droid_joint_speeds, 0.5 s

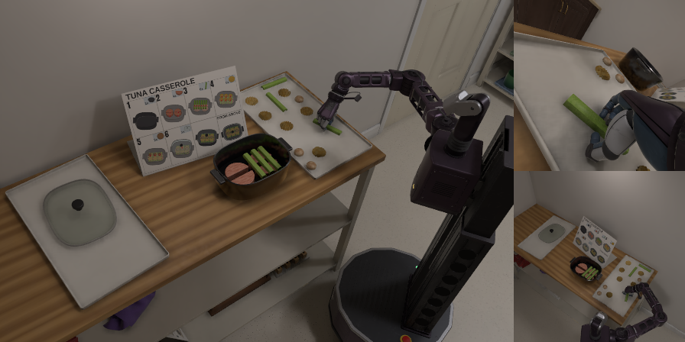R joints 75 66 -77 91 115 -66 -58, 480 -256 1, 1 1 -100, 26 96 2, 15, tips 13 20 90, 14 58 91, 5 37 62, -9 34 55, -18 32 50. Torso joints 566. Base. Camera 325 1287 1398, 18 -65 -74, -94 -33 6

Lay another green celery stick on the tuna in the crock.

[0.00, 0.00, 0.00, 0.00, 0.00, 0.00, 0.00, 0.83, -0.002, -0.007, 0.000, 0.001, -0.010, 0.000, 0.000, 0.000, 0.000, 0.000, 0.000, 0.000, 0.000, 0.000, 0.000, 0.000, 0.000, 0.000, 0.000]
